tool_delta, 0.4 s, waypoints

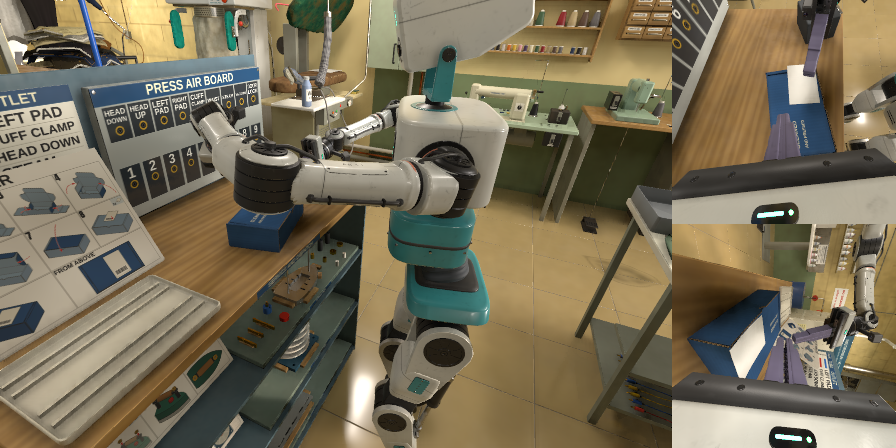R -132 396 957, -53 23 -82, -16 -97 -17, 3. L -219 383 863, 11 82 57, 98 0 -19, 0. Base. Camera 525, 1 49 87, 100 -3 0

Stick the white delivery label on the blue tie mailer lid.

R457492458501540486513 L500500500 B500500500
